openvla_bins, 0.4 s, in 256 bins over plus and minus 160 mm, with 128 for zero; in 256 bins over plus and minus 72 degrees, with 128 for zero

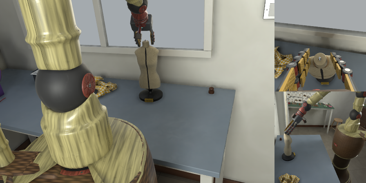R 41 -249 1233, 15 35 93, 98 4 -17, 53. Base. Camera 692, -11 -87 -48

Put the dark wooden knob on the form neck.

127 124 117 128 128 128 102 128 128 128
